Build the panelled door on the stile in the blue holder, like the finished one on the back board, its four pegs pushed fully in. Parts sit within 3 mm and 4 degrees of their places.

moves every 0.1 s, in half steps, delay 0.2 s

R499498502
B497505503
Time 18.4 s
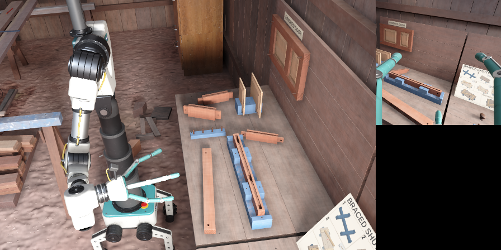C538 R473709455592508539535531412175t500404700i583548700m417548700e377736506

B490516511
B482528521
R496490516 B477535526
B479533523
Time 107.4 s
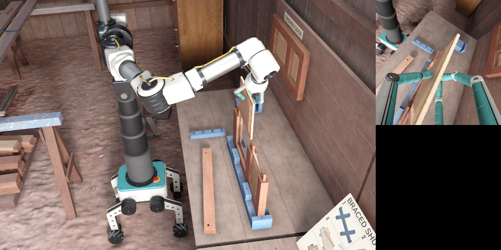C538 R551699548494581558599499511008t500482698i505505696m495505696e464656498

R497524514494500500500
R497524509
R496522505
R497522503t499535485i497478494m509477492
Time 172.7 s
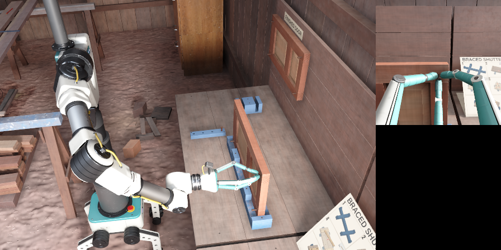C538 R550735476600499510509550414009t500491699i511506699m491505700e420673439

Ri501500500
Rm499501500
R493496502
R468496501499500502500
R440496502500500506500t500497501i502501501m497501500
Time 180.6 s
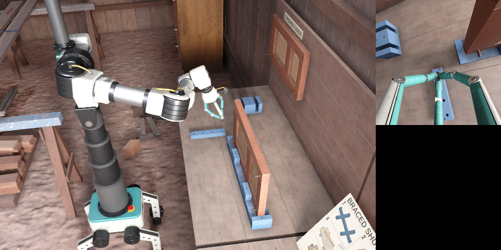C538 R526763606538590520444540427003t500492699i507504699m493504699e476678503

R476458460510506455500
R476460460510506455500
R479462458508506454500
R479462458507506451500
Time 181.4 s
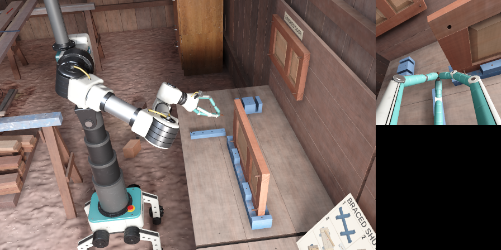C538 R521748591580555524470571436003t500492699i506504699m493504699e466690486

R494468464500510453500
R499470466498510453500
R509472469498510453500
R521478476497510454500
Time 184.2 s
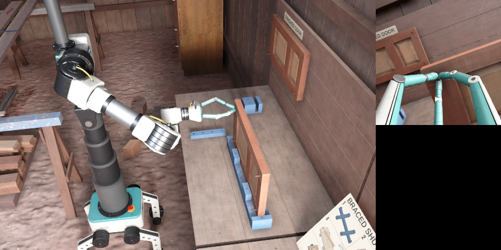C538 R539736580600499509506576436003t500492699i507504699m493504699e465699493

hold
Rt500504499i492496497m507496498
Rt500501500i500500501m500500501
Rt500499500i501501500m499500500
Rt500499499i501501499m499501499
Rt500498499i501501499m498501499
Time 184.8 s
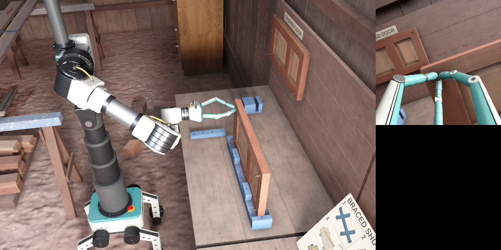C538 R539736580600499509506576436006t500491699i508504700m492505700e465699493

Rt500497500i502501500m498501500
Rt500497500i503501500m497502500
Rt500498501i504502500
R495496502t500498501m498501500
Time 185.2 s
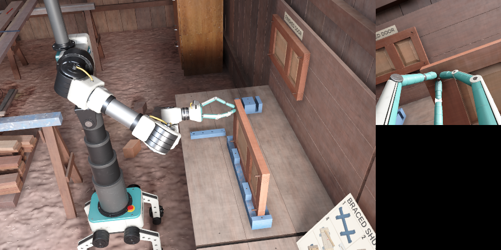C538 R539736580600499509506576436011t500488698i510506699m490506699e465699493

R487496502
R477496500
R468498499t500499500
R454490498t500494500i505503500m495503500
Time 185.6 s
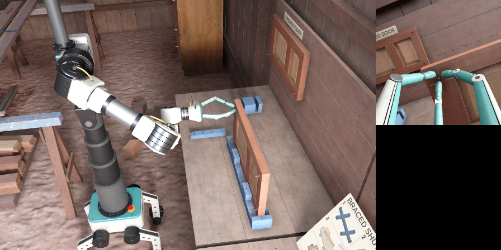C538 R537735580600499509506576436016t500486699i513507699m488507699e464699492

R431478497t500489500i509506500m490506500e493502485
R411464494t500485500i513508500m486508500e492502482
R398458493t500484500i514508500m485509500e478518477
R415464495t500486500i513507500m487507500e472530477
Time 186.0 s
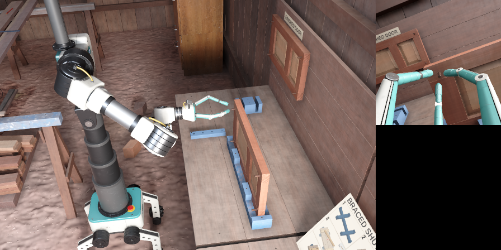C538 R527733579600500509506576436038t500474699i522513699m478513699e463700491

R448478498e476526483
R479488499t500496500
hold
hold
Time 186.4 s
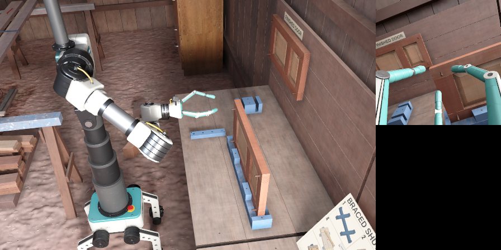C538 R516728578600500509506576436067t500460699i534520699m466520699e460704488

hold
hold
hold
hold
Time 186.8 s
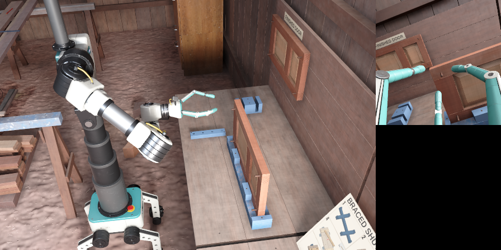C538 R516728578600499509506576436067t500460699i535520699m465520699e460704488

hold
hold
hold
hold
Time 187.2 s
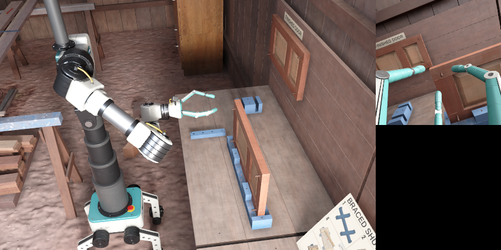C538 R516728578600499509506576436067t500460699i535520699m465520699e460704488

done
